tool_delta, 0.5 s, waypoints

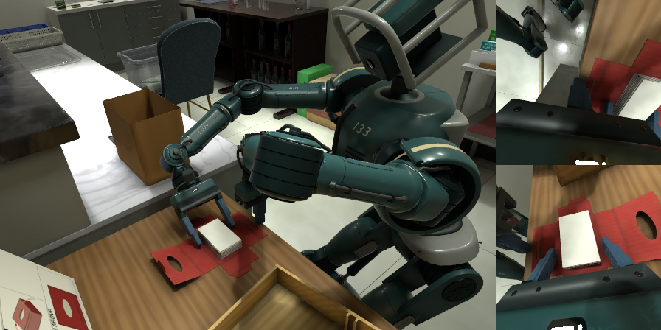R -114 584 624, 47 65 -59, -78 0 -62, 86. L -3 588 669, -1 100 2, -79 0 -61, 0. Base. Camera 600, -3 54 84, 100 6 0

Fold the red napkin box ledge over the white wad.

R490499507499497501499 L499512500501500500500 B500500500
